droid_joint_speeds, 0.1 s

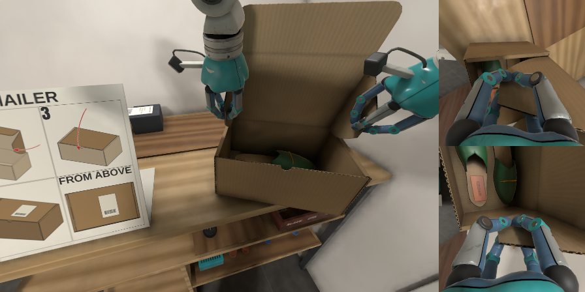R joints 57 40 -55 101 57 -70 98, 527 -105 1001, 39 32 -86, 81 -56 16, 6, tips 0 -10 122, 9 0 123, 0 9 123, -8 0 122. L joints 81 47 -85 110 -112 77 143, 469 157 1001, 30 5 -95, 48 85 20, 3, tips 0 8 123, 9 0 123, 0 -8 122, -8 0 123. Torso joints 542. Base. Head 24 36. Camera 155 35 1151, 74 33 -59, 41 -91 0

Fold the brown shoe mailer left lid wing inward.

[-0.59, 0.19, 0.03, 0.40, -0.69, 0.77, 0.00, 1.00, 0.000, 0.000, 0.000, 0.000, 0.000, 0.000, 0.000, 0.000, 0.000, 0.000, 0.000, 0.011, -0.15, -0.10, -0.18, 0.22, -0.64, 0.07, 0.47, 1.00, 0.000, 0.000, 0.000, 0.000, 0.000, 0.000, 0.000, 0.000, 0.000, 0.000, 0.000, 0.000, 0.000, 0.000, 0.000, 0.00, 0.00, 0.00]
